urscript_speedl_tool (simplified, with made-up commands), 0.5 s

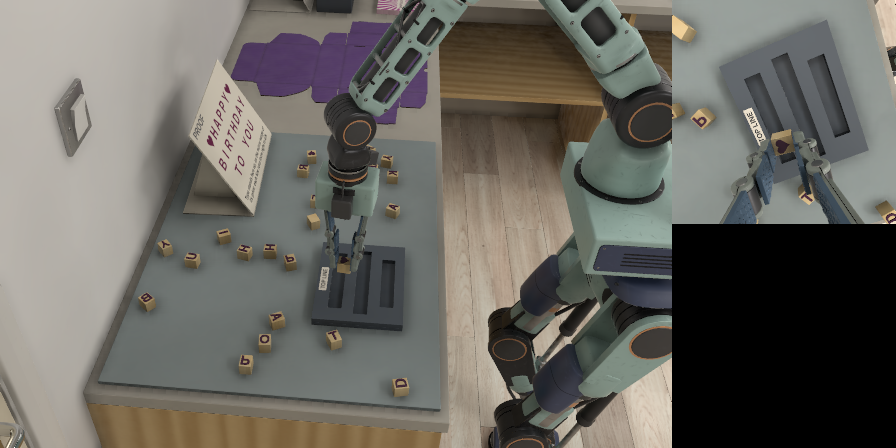R 22 889 939, -1 100 -1, 98 1 -21, 23. Base. Camera 1793, 1 65 76, 100 -1 0

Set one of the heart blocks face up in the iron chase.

speedl(in_tool([0.135, -0.029, 0.038, 0.01, 0.00, -0.23]), a=5)
rq_move(229)
set_base([0.000, 0.000, 0.000])
